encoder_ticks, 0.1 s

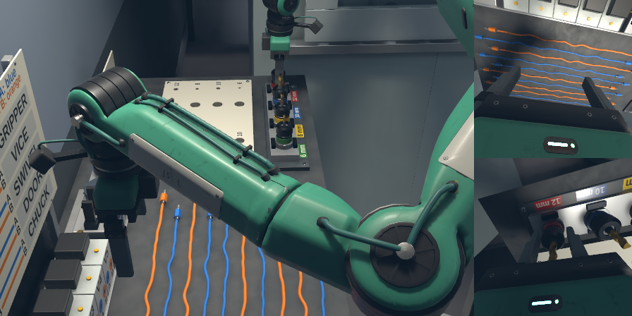R joints 24 79 -67 105 64 -53 -145, 378 -501 937, 0 -1 -100, 5 100 -1, 47. L joints 49 41 -49 92 61 -101 37, 619 295 1118, 0 0 -100, 0 -100 0, 110. Torso joints 901. Base. Camera 456 890 1676, 2 -81 -59, -100 -1 -2
2320,2941,1287,3239,2775,1443,401,47,2609,2519,1487,3097,2737,903,2471,110,901,0,0,2048

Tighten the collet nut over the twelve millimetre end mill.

2321,2941,1285,3238,2777,1444,355,47,2609,2519,1487,3096,2737,903,2471,110,901,0,0,2048
